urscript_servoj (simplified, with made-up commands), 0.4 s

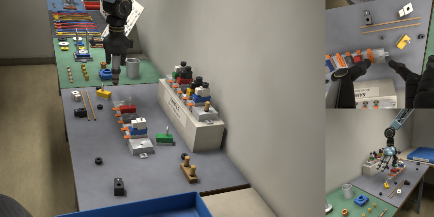R joints 42 34 30 112 -26 40 -52, 634 -189 156, 0 0 -100, 56 83 0, 48, tips 0 -37 176, 30 125 157, 0 35 178, -30 122 159. Torso joints 530. Camera -73 -1199 681, 62 63 -47, 74 -66 9
servoj([0.7333, 0.6020, 0.5265, 1.9568, -0.4541, 0.7061, -0.9035])
rq_move(174)
set_thumb([0.000, -0.037, 0.176])
set_index([0.030, 0.125, 0.157])
set_middle([0.000, 0.035, 0.178])
set_ring([-0.030, 0.122, 0.159])
set_torso([0.530])

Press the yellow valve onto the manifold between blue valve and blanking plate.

servoj([0.7140, 0.6811, 0.6866, 1.9709, -0.6310, 0.7242, -1.3732])
set_index([0.030, 0.124, 0.157])
set_ring([-0.030, 0.125, 0.156])
